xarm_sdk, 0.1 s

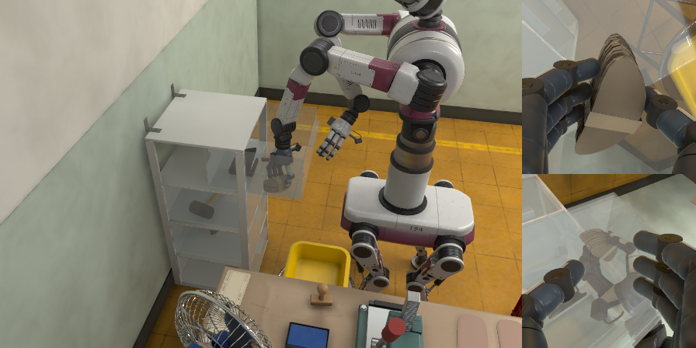R 368 73 802, 47 61 -64, -24 78 58, 42, tips 0 -30 145, 23 29 147, 0 29 147, -23 29 147. L 516 158 707, -1 17 -98, -76 64 12, 37, tips 0 34 145, 23 -16 146, 0 -22 147, -23 -28 147. Camera 256 1546 1882, 19 -75 -63, -97 -23 -2
right.set_servo_cartesian([367.9, 72.7, 802.1, 138.0, 30.7, 172.1])
right.set_gripper_position(280)
right.move_thumb(0.0, -30.4, 144.6)
right.move_index(23.0, 28.8, 146.6)
right.move_middle(0.0, 28.8, 146.6)
right.move_ring(-23.0, 28.8, 146.6)
left.set_servo_cartesian([515.8, 157.7, 707.2, 172.8, 7.1, -130.9])
left.set_gripper_position(252)
left.move_thumb(0.0, 33.5, 144.6)
left.move_index(23.0, -15.7, 146.2)
left.move_middle(0.0, -21.6, 146.5)
left.move_ring(-23.0, -27.8, 146.6)

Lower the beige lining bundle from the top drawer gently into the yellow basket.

right.set_servo_cartesian([367.5, 72.6, 802.0, 137.9, 30.7, 172.0])
right.set_gripper_position(282)
right.move_thumb(0.0, -30.7, 144.3)
right.move_index(23.0, 29.1, 146.7)
right.move_middle(0.0, 29.1, 146.7)
right.move_ring(-23.0, 29.1, 146.7)
left.set_servo_cartesian([515.3, 154.5, 736.4, 173.0, 7.4, -129.6])
left.set_gripper_position(154)
left.move_thumb(0.0, 19.3, 141.5)
left.move_index(23.0, -8.1, 143.6)
left.move_middle(0.0, -14.1, 144.5)
left.move_ring(-23.0, -21.6, 144.6)
